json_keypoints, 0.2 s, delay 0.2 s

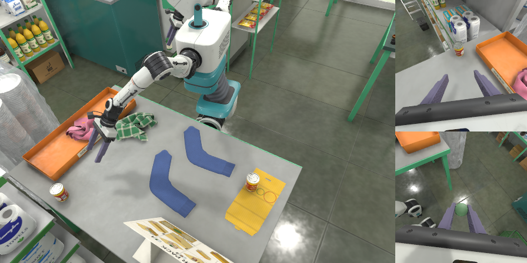R 396 -249 154, 37 30 -88, 63 -78 0, 35. L 324 697 158, 33 55 -77, 86 -51 0, 80. Base. Camera -422 1201 1172, 26 -59 -76, -93 -36 -4
{"right": {"points": [351.6, -285.3, 259.5, 378.6, -228.2, 153.9, 413.1, -270.5, 154.0]}, "left": {"points": [284.6, 630.8, 250.6, 367.1, 671.2, 158.5, 281.0, 722.3, 158.3]}, "base": [0.0, 0.0, 0.000]}

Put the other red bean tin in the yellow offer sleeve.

{"right": {"points": [351.7, -285.5, 259.9, 389.5, -241.7, 154.2, 402.2, -257.2, 154.2]}, "left": {"points": [317.3, 682.4, 233.5, 400.7, 722.7, 142.3, 315.1, 774.6, 141.8]}, "base": [0.1, 0.0, -0.001]}
